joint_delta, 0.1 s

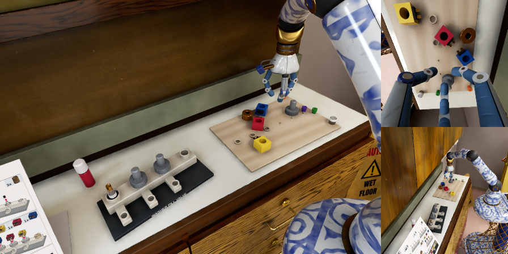R joints 17 39 -41 88 27 63 -5, 420 -358 125, 0 1 -100, 50 -86 -1, 33, tips 0 -25 147, 21 12 146, -21 12 147. Torso joints 586. Base. Camera 198 358 562, 53 -58 -62, -78 -61 -9

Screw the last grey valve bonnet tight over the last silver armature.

R577536522446500509412501t500500500i500500500m500500500 B500500500
